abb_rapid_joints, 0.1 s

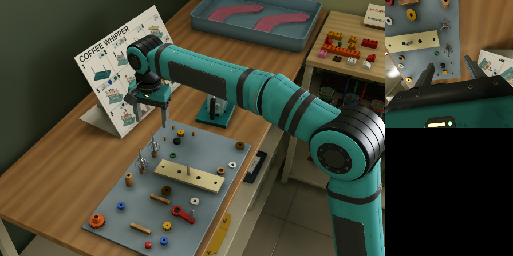R joints 34 13 84 0 82 68, 668 -416 156, 0 0 -100, 98 -22 0, 73. Camera 458 527 980, 7 -74 -67, -100 -10 1
MoveAbsJ [34.5,13.4,83.9,0.1,82.4,68.3], vmax, fine, tool0;
g_MoveTo 72.5;

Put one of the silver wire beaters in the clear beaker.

MoveAbsJ [34.4,13.4,85.0,0.2,81.2,68.3], vmax, fine, tool0;
